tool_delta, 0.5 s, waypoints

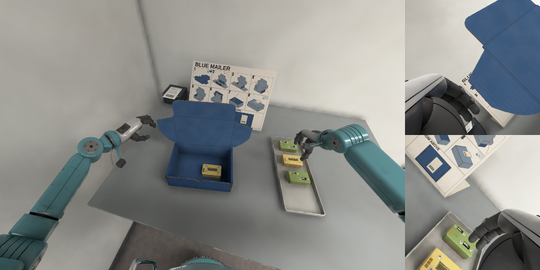R 398 538 401, 0 100 0, 15 0 99, 66, tips 15 6 124, 21 87 125, 4 87 125. L -217 491 461, 37 77 53, -43 64 -63, 36, tips 15 -21 124, 21 -73 125, 4 -73 125. Base. Head 0 48. Camera 644, 0 75 67, 100 0 0

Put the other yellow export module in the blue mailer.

R502503576500500502496t500502500i500497500m501499500 L500500500500500500501t500500500i500501500m500500500 B500500500
